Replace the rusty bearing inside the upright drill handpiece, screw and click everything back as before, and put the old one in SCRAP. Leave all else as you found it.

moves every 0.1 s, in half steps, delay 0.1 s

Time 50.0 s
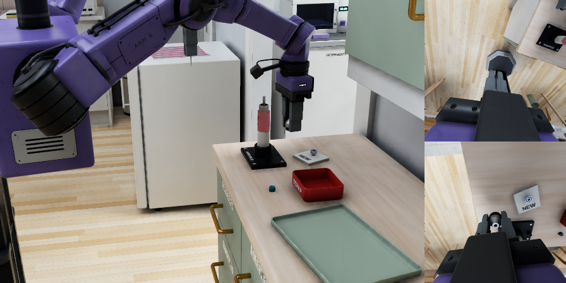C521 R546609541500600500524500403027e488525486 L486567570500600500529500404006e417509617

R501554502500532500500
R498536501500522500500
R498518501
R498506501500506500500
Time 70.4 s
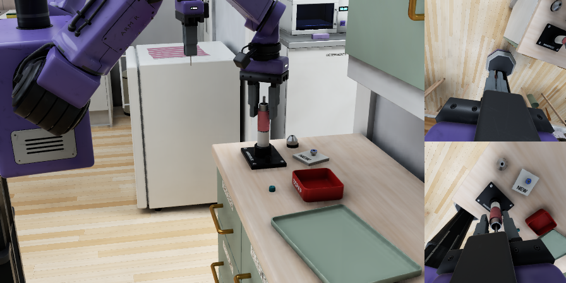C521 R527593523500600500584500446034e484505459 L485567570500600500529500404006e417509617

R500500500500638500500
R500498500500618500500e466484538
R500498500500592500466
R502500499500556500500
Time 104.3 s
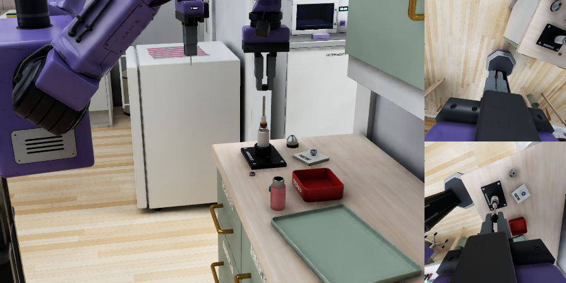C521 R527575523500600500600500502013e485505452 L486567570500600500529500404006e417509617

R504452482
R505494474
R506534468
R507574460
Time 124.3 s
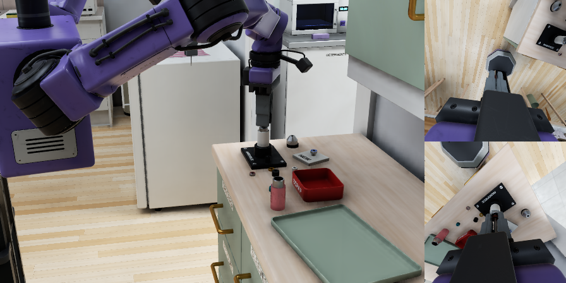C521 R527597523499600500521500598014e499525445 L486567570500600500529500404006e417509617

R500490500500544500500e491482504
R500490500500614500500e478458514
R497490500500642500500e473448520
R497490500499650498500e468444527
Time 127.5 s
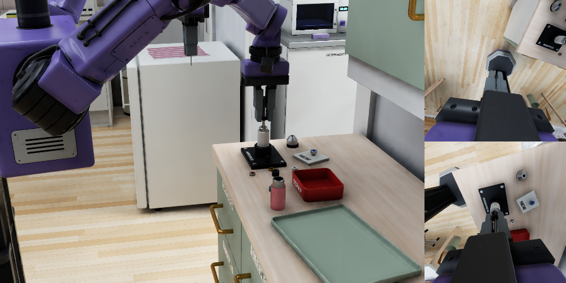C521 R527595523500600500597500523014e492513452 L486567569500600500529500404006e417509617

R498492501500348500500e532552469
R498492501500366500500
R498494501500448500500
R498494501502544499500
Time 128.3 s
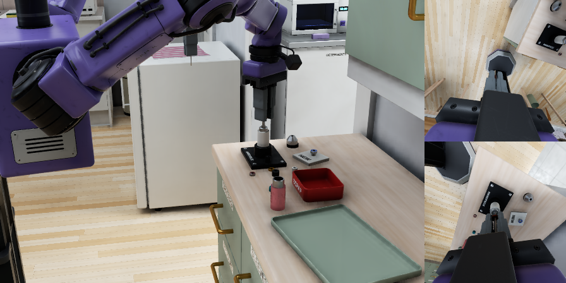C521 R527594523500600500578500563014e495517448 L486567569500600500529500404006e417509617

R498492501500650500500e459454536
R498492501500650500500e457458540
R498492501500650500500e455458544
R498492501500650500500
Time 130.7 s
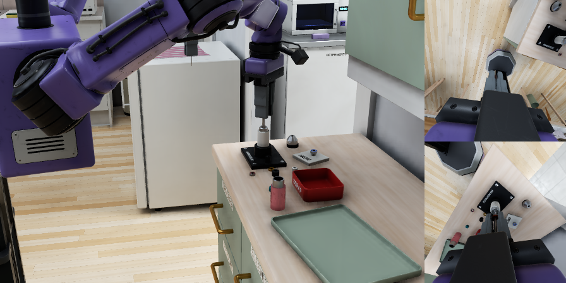C521 R527593523500600499542501591014e497521446 L486567570500600500529500404006e417509617

R498492501502350499500e524550482
R497492500500350500500e519546486
R497492500500350500500e519550488
R499492498500358500500e517546492
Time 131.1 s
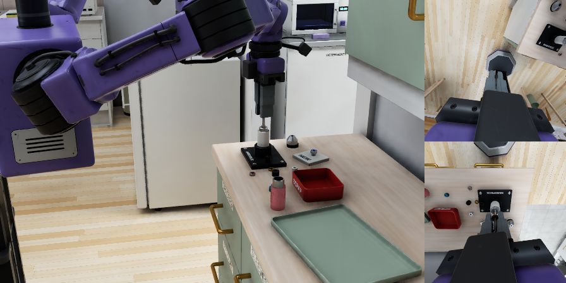C521 R527592523500600500455500589014e502530443 L486567570500600500529500404006e417509617

R499494498500400500500
R499494498500448500500
hold
hold
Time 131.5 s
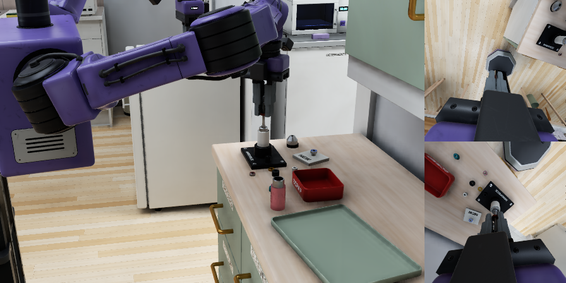C521 R527592523500600500410500544014e504536442 L486567570500600500529500404006e417509617

hold
R499492498500550500500
R499490498500600500500
R499490498500636500500e482450509
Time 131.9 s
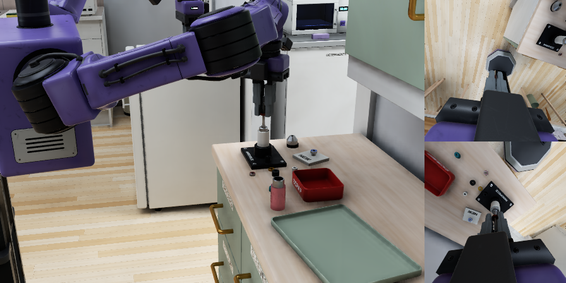C521 R527592523500600500412500548014e504536442 L486567570500600500529500404006e417509617

R499488498500646500500e480450510
R497488500500650500500e477448512
R497488500500650500500e474444515
R497488500500650500500e472444519
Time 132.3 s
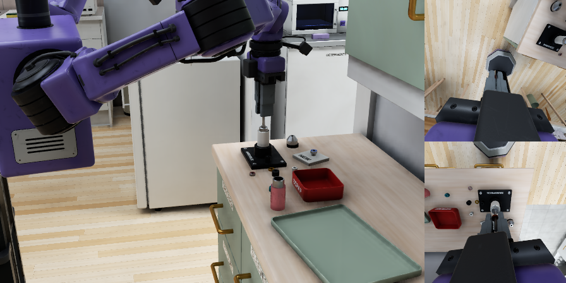C521 R527592523500600500477500597014e501527443 L486567570500600500529500404006e417509617

R497488500500650500500e468444521
R497488500500650500500e466444525
R498488501500650500500e464446529
R498488501500648500500e461448532
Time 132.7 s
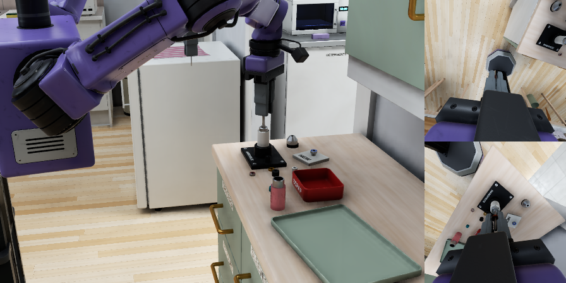C521 R527591523500600500562500579014e496518447 L486567570500600500529500404006e417509617

R498488501500632500500e464456529
R498488501500550500500
R498490501500456500500
R498488501500386500500
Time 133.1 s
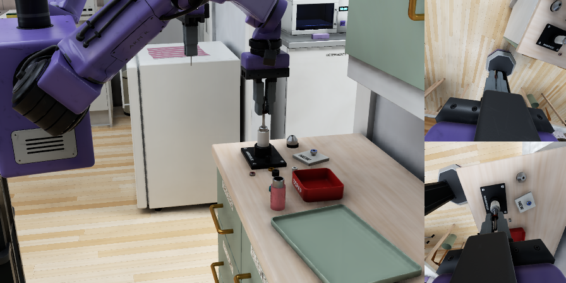C521 R527591523500600500598500518014e490511451 L486567570500600500529500404006e417509617

R498488501500358500500e534546469
R498488501502350499500e536552468
R498488501502348499500e534552472
R498488501502348499500e529550476
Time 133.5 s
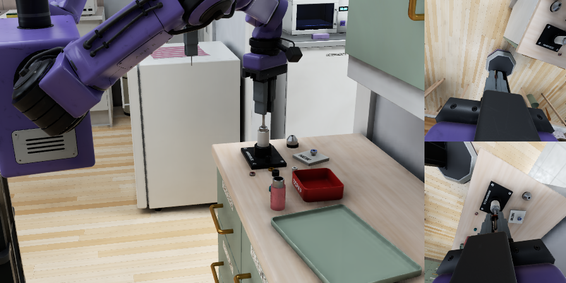C521 R527590523500600499562501579014e495518447 L486567570500600500529500404006e417509617

R498488501502348499500e526550481
R498490501500350500500e524550485
R497490500500350500500e522550486
R497490500500350500500e521550492
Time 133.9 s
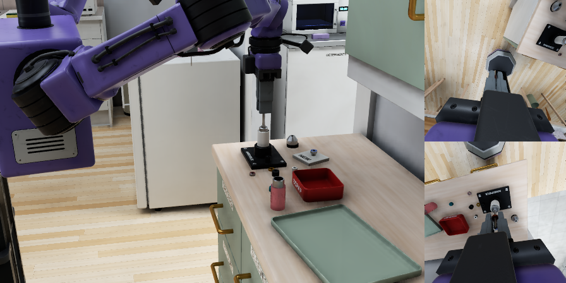C521 R527590523500600500476500597014e500527444 L486567570500600500529500404006e417509617

R499490498500350500500e518550491
R499490498500350500500e515546494
R499490498500368500500e513542498
R499492498500450500500
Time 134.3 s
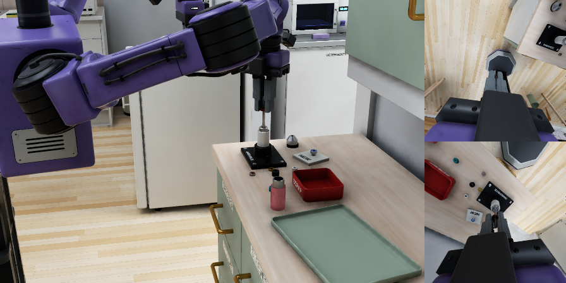C521 R527589523500600500409500542014e504536442 L486567570500600500529500404006e417509617

R499492498500544500500
R499492498500614500500e486456501
R499490498500642500500e481448502
R499490498500650500500e479446506
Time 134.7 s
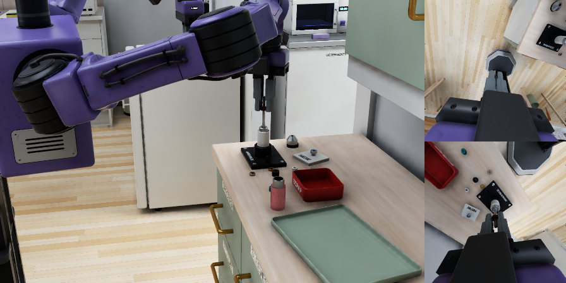C521 R527589523500600500410500543014e504535442 L486567570500600500529500404006e417509617

R499490498500652500500e477444510
R497490500500650500500e474442512
R497490500500650500500e472444516
R497490500500650500500e470444520
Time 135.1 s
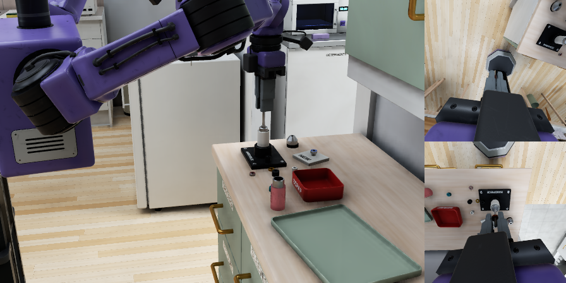C521 R527589523500600500477500597014e500526443 L486567570500600500529500404006e417509617

R497488500500650500500e468444521
R497488500500650500500e466446525
R498488501500648500500e463446528
R498488501500648500500e461448532
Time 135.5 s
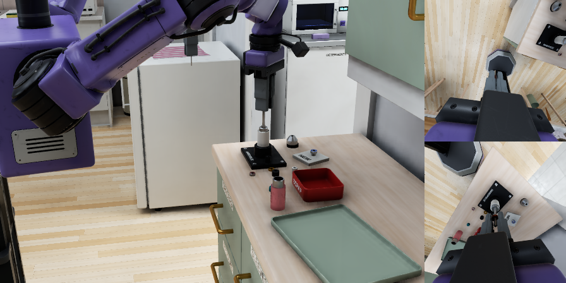C521 R527588523500600500562500579014e495517447 L486567570500600500529500404006e417509617

R498488501500650500500e458450534
R498488501500650500500e456452538
R498488501500650500500e453454541
R498488501500650500500e453458543
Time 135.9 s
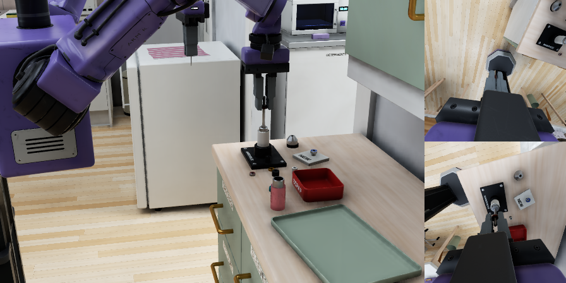C521 R527588523500600500600500501014e488509452 L486567569500600500529500404006e417509617

R498488501500650500500
R498488501500648500500
R500488500500648500500
R500488500499648498500
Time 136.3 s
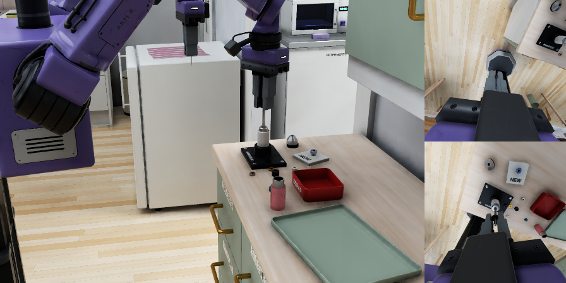C521 R527588523499600500564501423014e480502460 L486567570500600500529500404006e417509617

R500488500499642498500e453482551
R500488500499600498500
R500490500500552500500
hold
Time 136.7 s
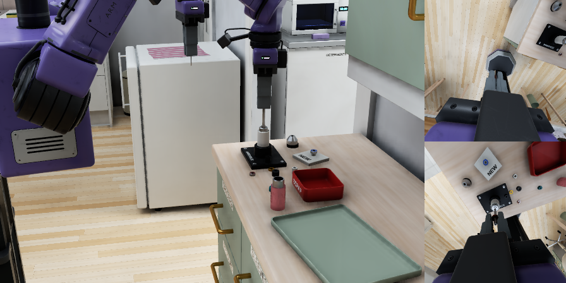C521 R527587523500600500488500401014e472499469 L486567570500600500529500404006e417509617

R500490500502504499500
hold
hold
R500490500499450498500
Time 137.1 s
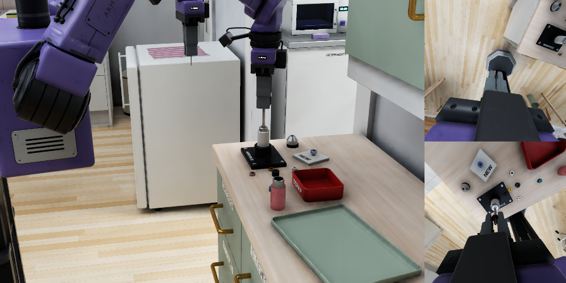C521 R527587523500600500480500402014e471499469 L486567570500600500529500404006e417509617

R500490500499400498500
R500490500500362500500
R500490500500350500500
R500490500500346500500e553526440
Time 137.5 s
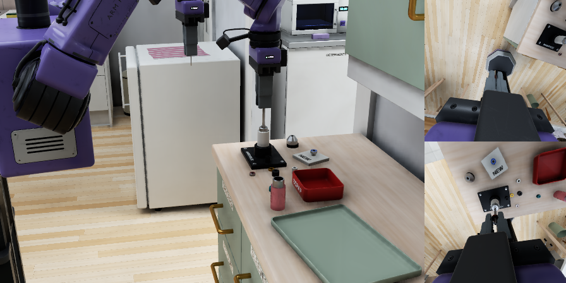C521 R527587523500600500523500403014e475500465 L486567570500600500529500404006e417509617

R500490500500346500500
R500490500501348502500
R501490502501348502500
R501490502502348499500e545544453
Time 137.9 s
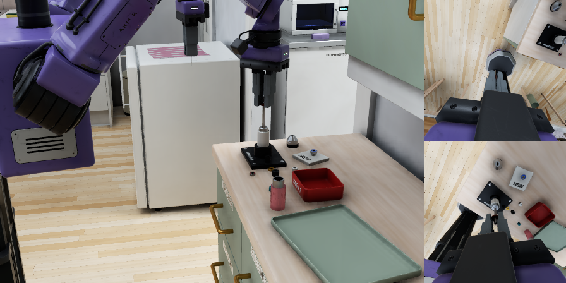C521 R527586523500600499591500458014e484505456 L486567570500600500529500404006e417509617

R500492503502348499500e543546457
R498492501502350499500e541548461
R498492501500350500500e537548467
R498492501500350500500e536550471
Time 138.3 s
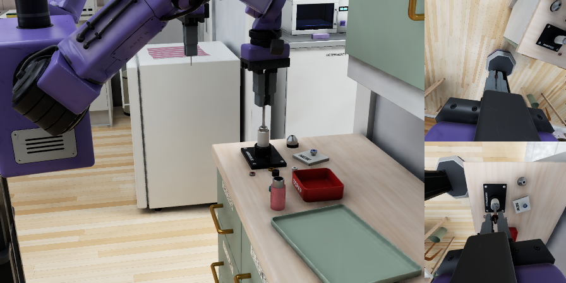C521 R527586523500600499589500545014e491512449 L486567569500600500529500404006e417509617

R498492501500366500500
R498492501503450500500
R498494501503544500500
R497494500502614499500e474460515
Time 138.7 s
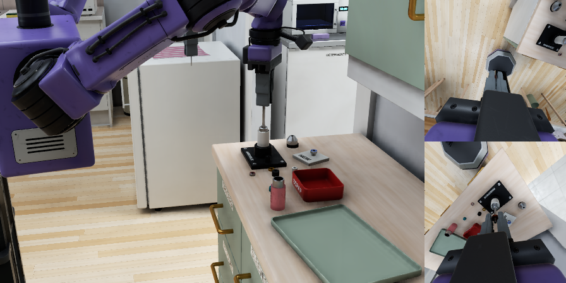C521 R527586523500600500536500593014e496519446 L486567570500600500529500404006e417509617

R497492500500640500500
R498492501498648501500
R498492501498650501500e458452534
R498492501500650500500e458456537
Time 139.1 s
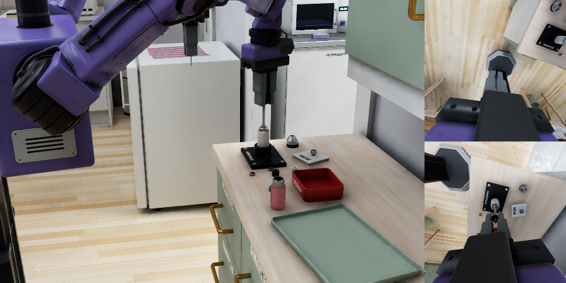C521 R527586523500600500589500545014e491512449 L486567570500600500529500404006e417509617

R498492501500650500500e453458538
R498492501500650500500e451458542
R498492501500650500500e451462547
R500492500499650498500e450466550
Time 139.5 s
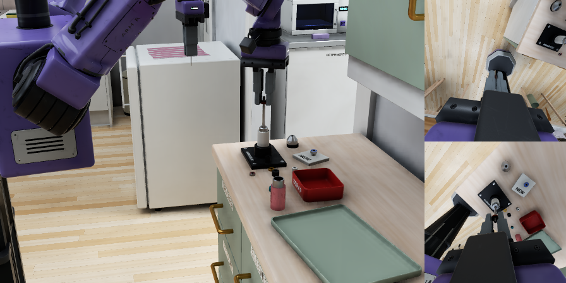C521 R527585523499600500591501458014e484505456 L486567569500600500529500404006e417509617

R500492500499648498500e450472550
R500492500500648500500
R500492500500632500500
R500492500500550500500
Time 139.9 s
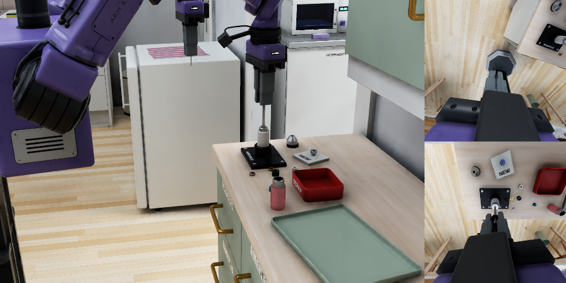C521 R527585523500600500524500403014e475500464 L486567570500600500529500404006e417509617

R500492500500456497500
R500492500502386499500
R500492500500358500500
R500492500500350500500e552528443
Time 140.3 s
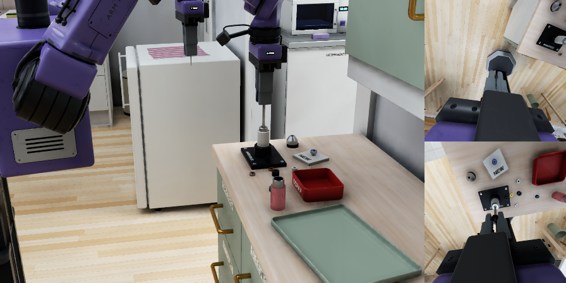C521 R527585523500600500525500403014e475499464 L486567570500600500529500404006e417509617

R500492500500350500500e553532445
R501492502502350499500e550536447
R501492502502350499500e548538454
R501492502502350499500e543542457
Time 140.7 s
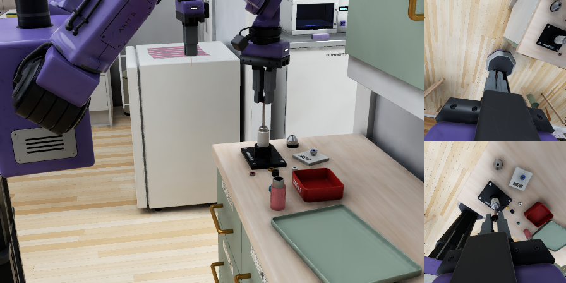C521 R527585523500600500591500459014e484504455 L486567570500600500529500404006e417509617

R498492501500352500500e541544461
R498492501500352500500e539546465
R498492501500350500500e539548468
R498492501502350499500e537550472
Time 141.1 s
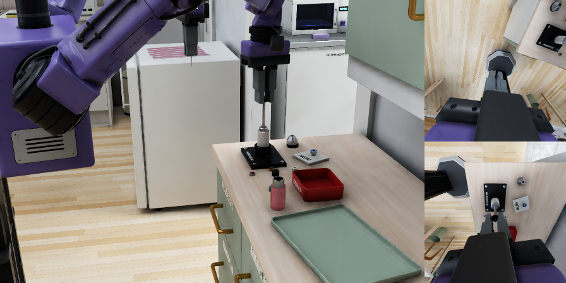C521 R527584523500600499589500545014e491512449 L486567570500600500529500404006e417509617

R498492501502350499500e532550476
R498492501500352500500e530550480
R498492501500350500500e528550484
R497492500500350500500e528550487
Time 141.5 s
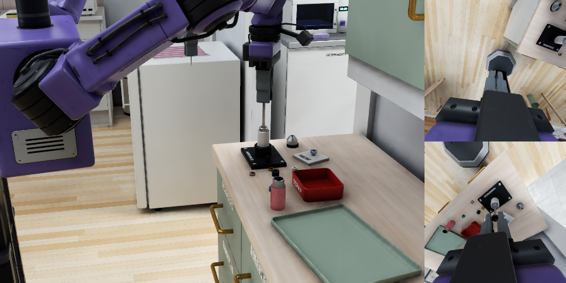C521 R527584523500600500521500598014e497521445 L486567570500600500529500404006e417509617

R497492500500350500500e524550489
R497492500500352500500e521550492
R497494500500360500500e518546494
R499494498500400500500
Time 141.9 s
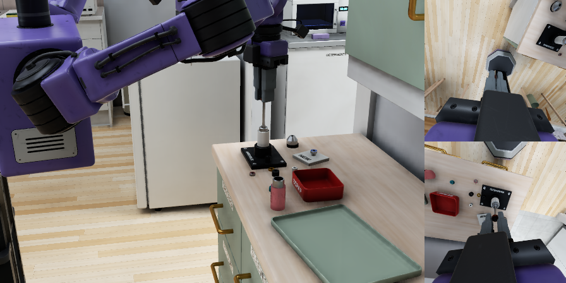C521 R527583523500600500437500577014e502530443 L486567570500600500529500404006e417509617

hold
R499494498500482500500
hold
hold
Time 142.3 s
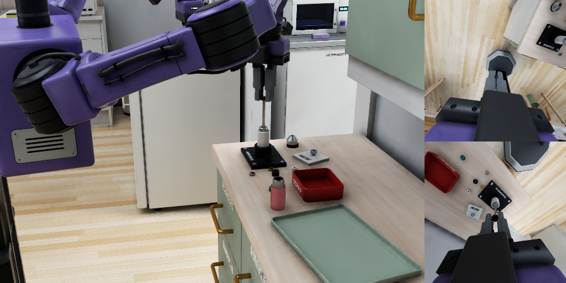C521 R527583523500600500410500543014e503534442 L486567570500600500529500404006e417509617

R499492498500550500500
R499490498500600500500e485462504
R499490498500638500500e479448506
R497490500500648500500e476446508
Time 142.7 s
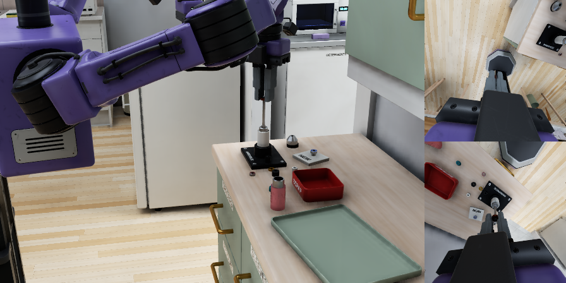C521 R527583523500600500422500563014e502531442 L486567570500600500529500404006e417509617

R497488500500650500500e473444510
R497488500500648500500e471444514
R497488500500648500500e468444517
R497488500500650500500e466444521
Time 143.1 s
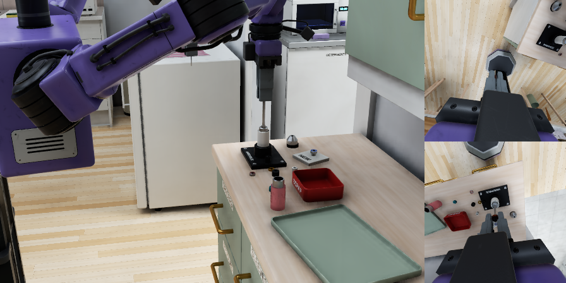C521 R527583523500600500499500600014e498522444 L486567570500600500529500404006e417509617

R497488500500650500500e462444523
R497488500500650500500e460446527
R498488501500650500500e458448531
R498488501500650500500e457450533
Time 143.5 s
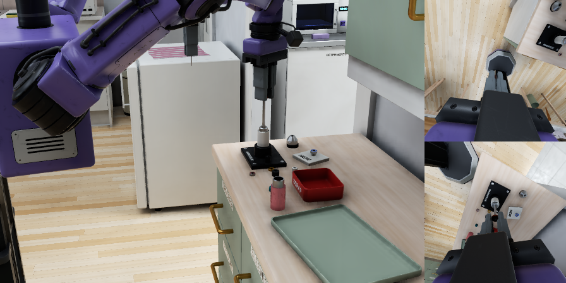C521 R527582523500600500577500563014e492513447 L486567570500600500529500404006e417509617

R498488501500650500500e455454537
R498488501500648500500e452456539
R498488501500648500500e450460543
R498488501500648500500e449462546
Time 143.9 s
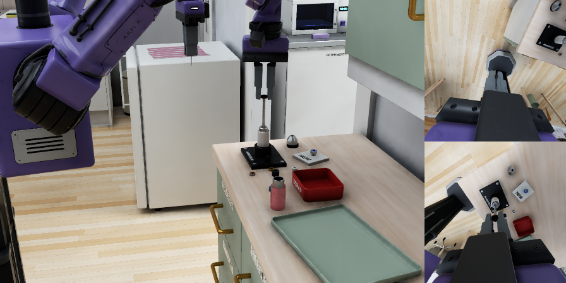C521 R527582523500600500598500479014e485505453 L486567569500600500529500404006e417509617

R498488501499650498500e449466549
R500488500499642498500
R500488500499600498500
R500494500500552500500
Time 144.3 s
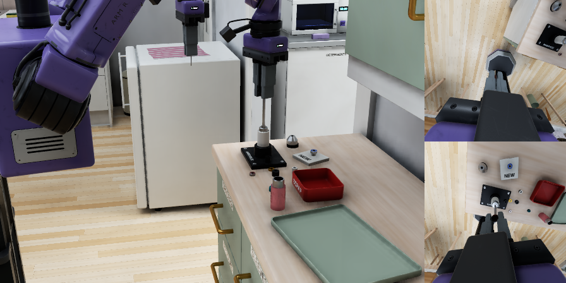C521 R527581523500600500546500411014e476499462 L486567570500600500529500404006e417509617

hold
hold
hold
hold
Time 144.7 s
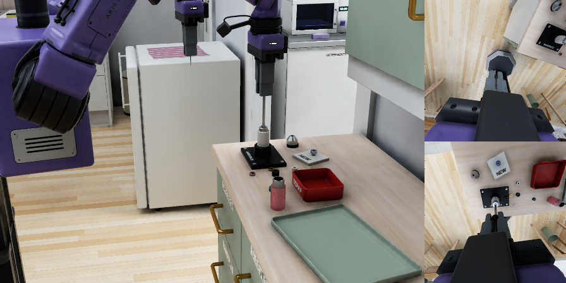C521 R527580523500600500524500403014e474498464 L486567570500600500529500404006e417509617

R497500500
R499494498500498500500
R501486494500494500500
R506484485500484500500
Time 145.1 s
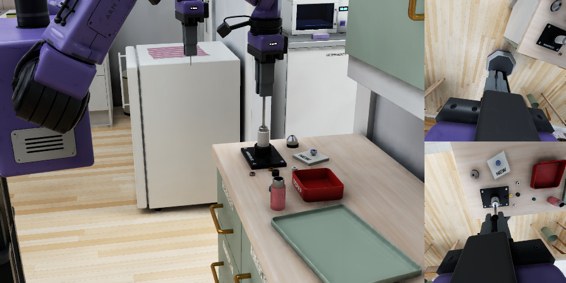C521 R527580523500600500525500403014e474498464 L485567570500600500529500404006e417509617

R511488474500470500500
R520498460500454500500
R528512444500442500500
R536530428500434500500
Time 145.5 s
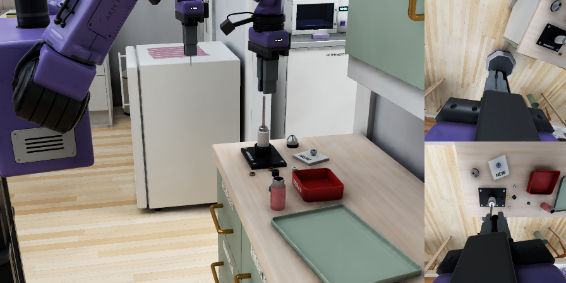C521 R529578519500600500539500408014e475498459 L485567570500600500529500404006e417509617

R542552413500430500500
R546570405500430500500e547540419
R548578401499428498500e547548417
R546580402499428498500
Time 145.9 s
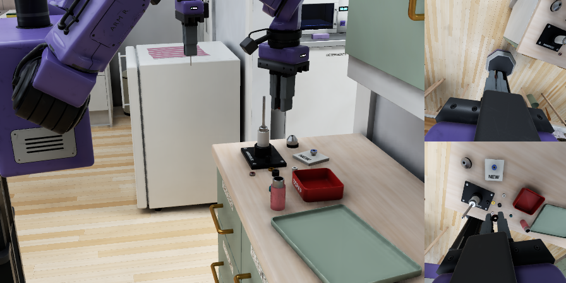C521 R536585505500600501573501431014e482503447 L485567570500600500529500404006e417509617

R546578405499428498500
R541574414499430498500
R535566426499430498500
R527554442499438498500
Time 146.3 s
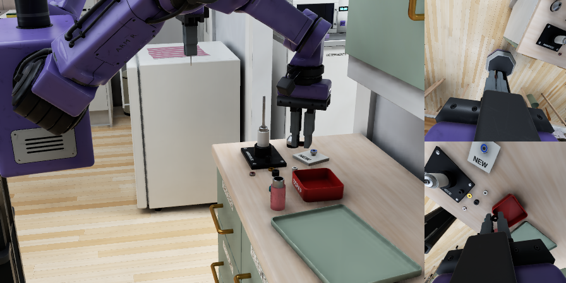C521 R544599489500600500595500468014e489512434 L486567570500600500529500404006e417509617

R520540460500452500500
R514526475500468500500
hold
hold
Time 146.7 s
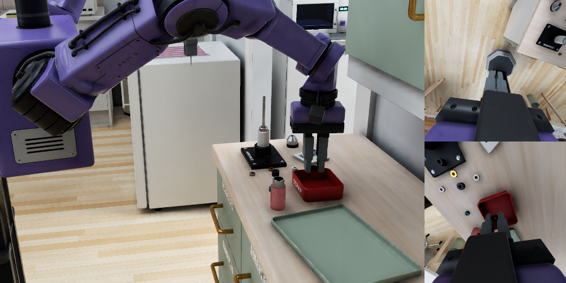C521 R548607481500600500600500499014e492519428 L486567569500600500529500404006e417509617

hold
hold
hold
R500508500
R500516500
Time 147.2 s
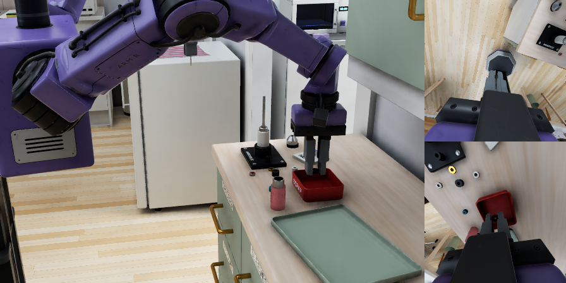C521 R549608480500600500600500502014e492519427 L486567570500600500529500404006e417509617

R500528500e509514498
R500532500e512518499
R499536498
R500534500
